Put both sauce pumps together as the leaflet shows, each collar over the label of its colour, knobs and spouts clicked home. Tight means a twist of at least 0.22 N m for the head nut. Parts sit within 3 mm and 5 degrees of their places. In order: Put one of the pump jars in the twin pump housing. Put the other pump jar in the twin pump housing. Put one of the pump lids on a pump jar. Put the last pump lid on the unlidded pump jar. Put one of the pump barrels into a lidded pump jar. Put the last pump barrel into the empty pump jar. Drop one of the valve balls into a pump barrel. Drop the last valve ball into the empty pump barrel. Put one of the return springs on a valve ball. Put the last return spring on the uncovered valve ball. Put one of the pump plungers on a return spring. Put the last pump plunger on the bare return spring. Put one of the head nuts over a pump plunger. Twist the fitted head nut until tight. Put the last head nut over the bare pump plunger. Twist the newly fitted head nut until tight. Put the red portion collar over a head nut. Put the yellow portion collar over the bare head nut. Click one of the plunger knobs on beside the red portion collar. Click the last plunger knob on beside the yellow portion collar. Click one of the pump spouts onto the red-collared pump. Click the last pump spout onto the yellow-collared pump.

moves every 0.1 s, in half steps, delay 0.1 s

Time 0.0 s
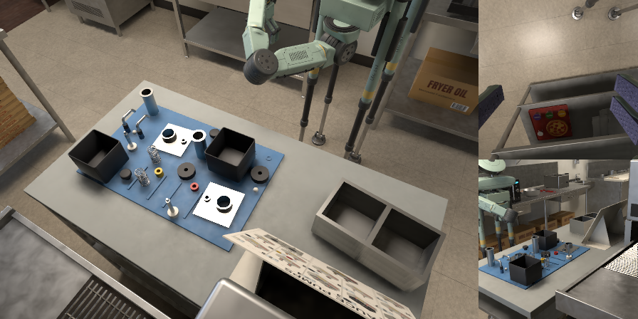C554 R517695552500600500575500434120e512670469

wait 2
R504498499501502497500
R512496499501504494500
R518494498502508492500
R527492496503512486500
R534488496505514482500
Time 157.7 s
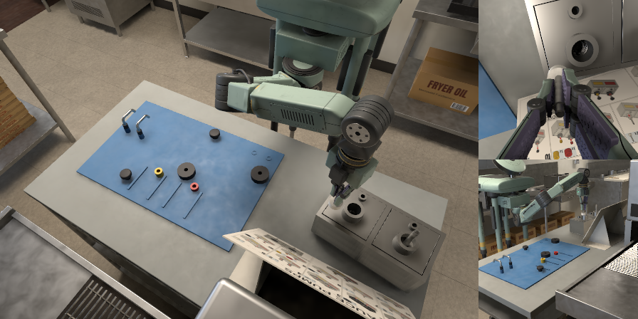C554 R554664343500600500563499422009e493636401

R543504495
R524508496
R511506498
hold
hold
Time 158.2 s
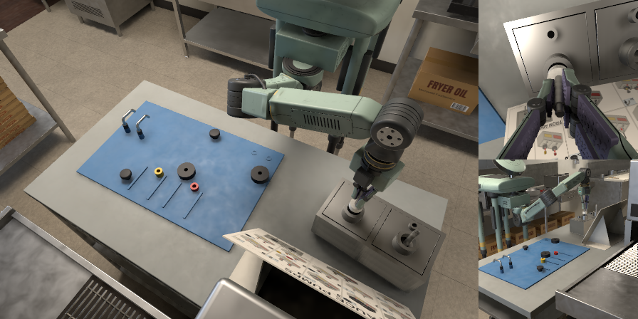C554 R564665342500600499563499422009e499636397

hold
R498506501
R498512501
R498514501
R500510500
R500510500
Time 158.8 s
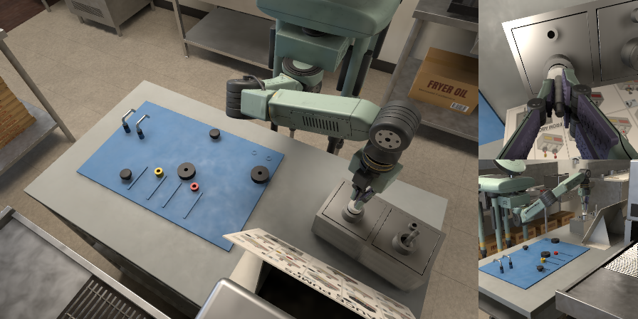C554 R564667342501600499563499422009e498637397

R500510500
R500508500
hold
hold
hold
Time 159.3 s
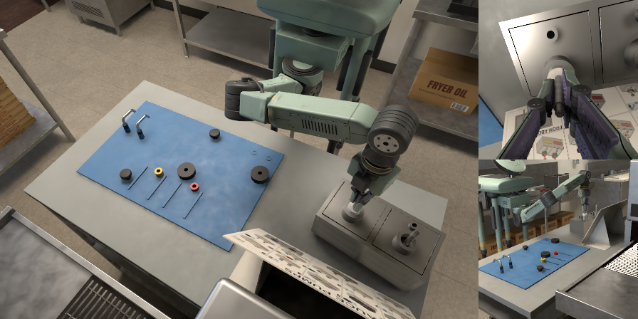C554 R564669342501600499563499422009e498638397

R500514500
R500528500
R500534500
R500528500500500500527
R500516500
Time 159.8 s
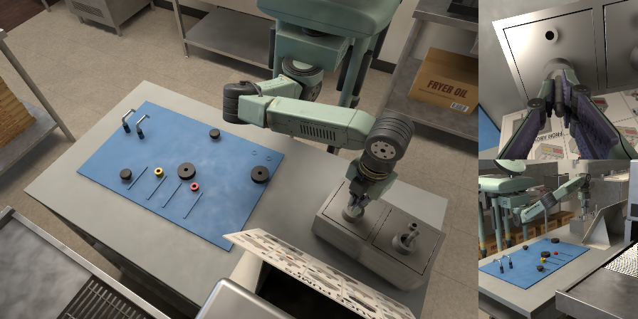C554 R564675342501600499563499422009e496640396

hold
hold
hold
R500502500
hold
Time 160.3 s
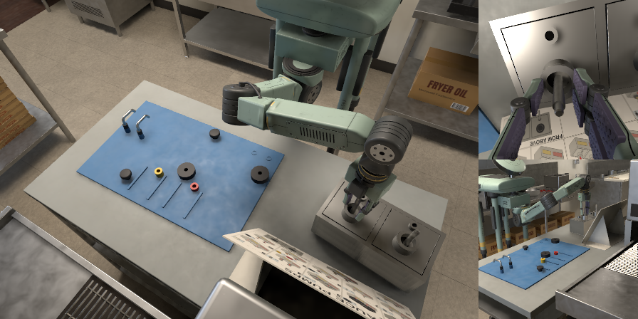C554 R564676342500600499563499422036e496640396

hold
hold
R500470500494500499500
R498438501487498499540
R492412506484496498500e500478517
R486404512484496498500e496488512
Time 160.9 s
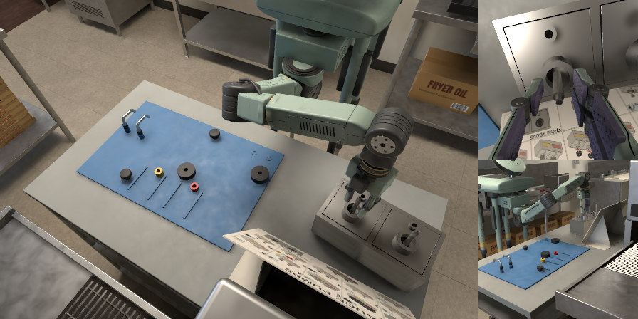C554 R564670342501600495563495423036e496638398

R475414520490496500500
R461436531
R446464546499496503500
R436494555499496503500
R428524561501496504500e432518560
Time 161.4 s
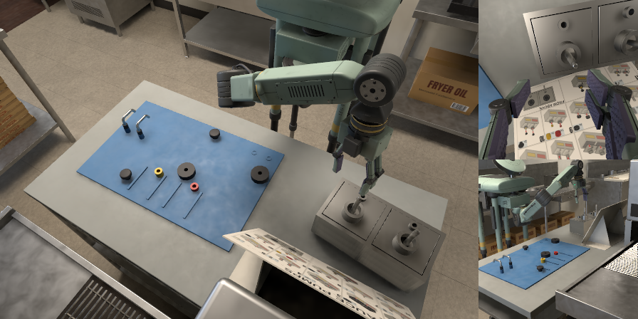C554 R556651349502599487566489426072e492634404

R426544562502496503500e428528565
R428558561502494503500e429542563
R433564558502494503500
R434570556502496503500e439546568
R438572554502496503500e448528588
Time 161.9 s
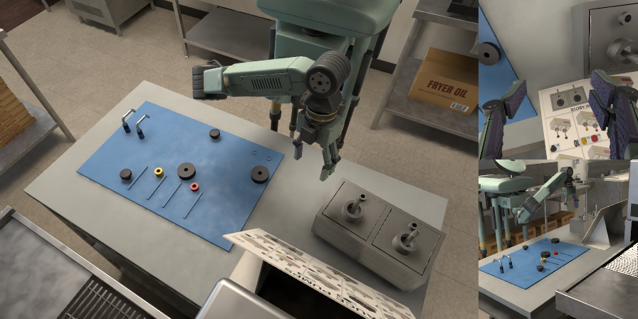C554 R537662365499599486570491429076e473644421

R439574553503496505500e456522595
R441576552502496503500e462524598
R442576549502496503500e468528596
R442578549504496502500e473538588
R446576546506496501500e485526585
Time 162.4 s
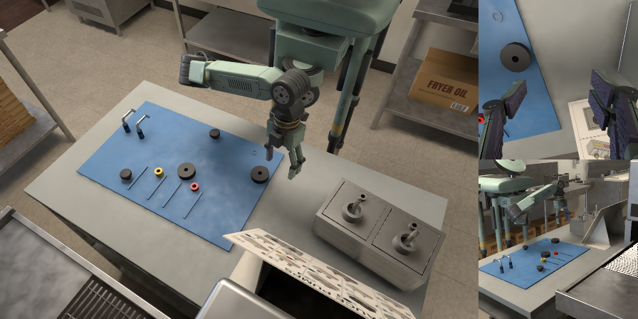C554 R521682379496599487572494431076e462651446

R451574542510496500500e487526577
R461564536513496498500e491530547
R472552526514496495500e495518532
R483536514511498495500e501498523
R491524508508500497500e506484515
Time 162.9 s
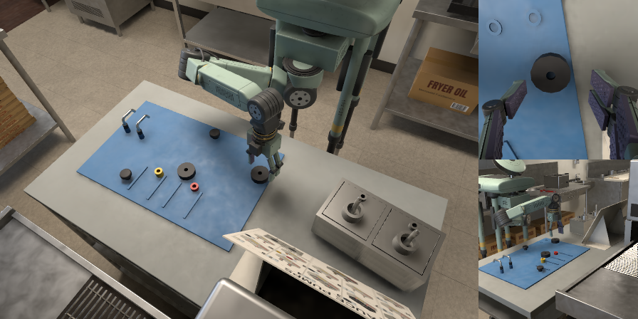C554 R509700389498600496575499434076e458659463

R496512505504500499500
R498504501502500499500
R500500500
hold
R500502500
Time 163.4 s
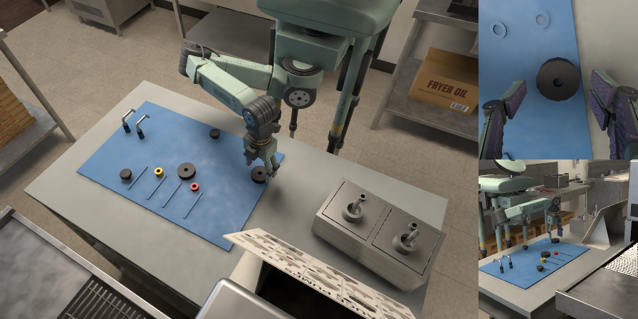C554 R508704390500600500575500434076e459658465

R499514498
R499526498
R500532500
R500530500
R500518500
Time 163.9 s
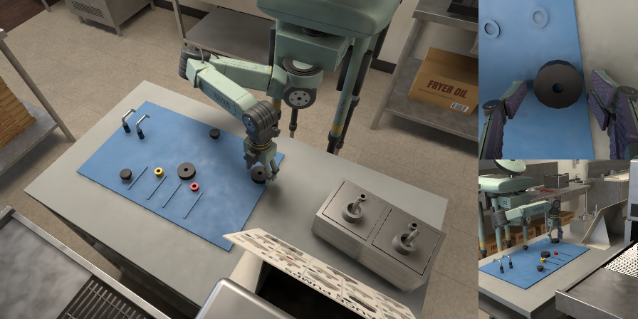C554 R508709390500600500575500434076e458660465

hold
hold
R500498500500500500471
hold
hold
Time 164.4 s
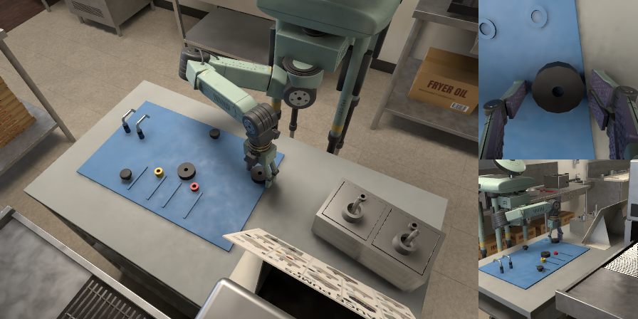C554 R508710390500600500575500434073e458661465

hold
hold
hold
hold
hold
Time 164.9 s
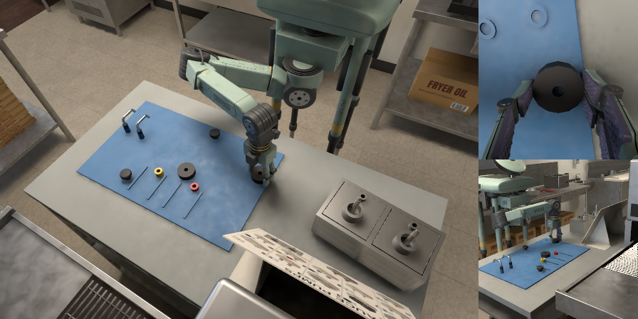C554 R508710390500600500575500434057e458661465

hold
hold
R500484500
R500468500
R500462500
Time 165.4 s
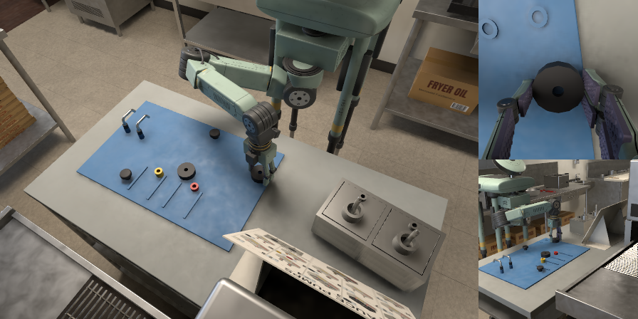C554 R508708390500600500575500434057e458660465

R500466500
R500480500
hold
hold
R519482497500492500500
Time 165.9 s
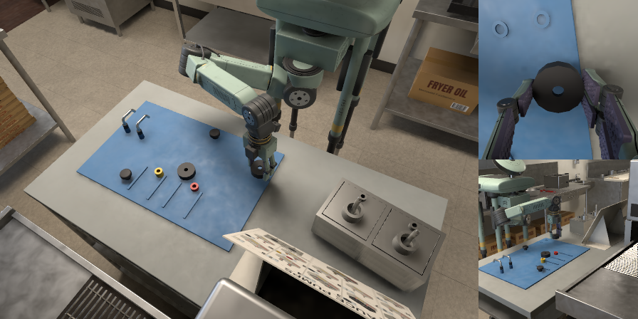C554 R508702390500600500575500434057e459657465

R542464491500486500500
R566452484500480500500
R582450478500476500500e520452426
R589450471500474500500e529446418
R589452467500476500500
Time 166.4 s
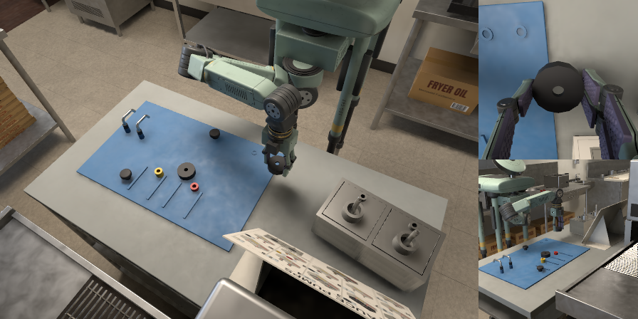C554 R523692386499600500585500447057e461650453

R587454461501474497500
R585454457499474498500e535490392
R584454453499474498500e543494389
R582458450500476500500
R580458446500476500500
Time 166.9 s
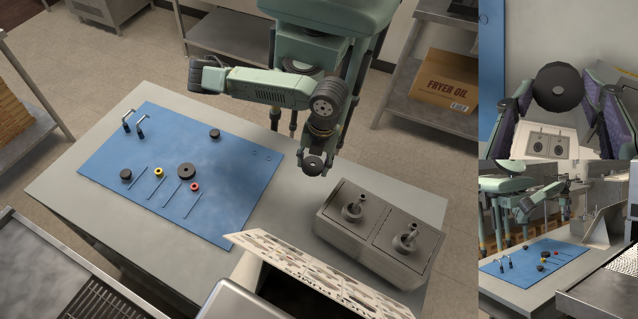C554 R546679375500600500595500469057e472642426

R576458444499476498500e563492411
R573458441499476498500e565508407
R572460435497474499500
R571462430498474501500
R569462427497474499500
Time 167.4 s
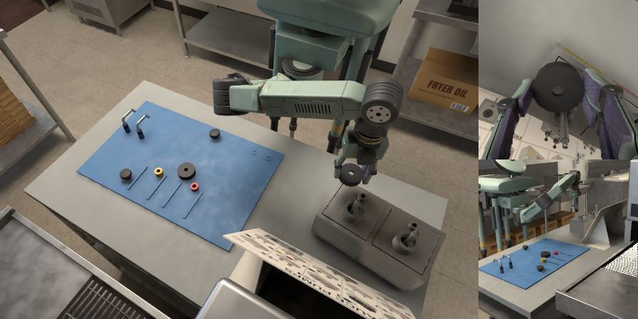C554 R566668359500600501600500492057e490639402

R563464426497476499500
R560466421497474499500
R558470418497474499500
R551474415497476499500
R544482415497478499500
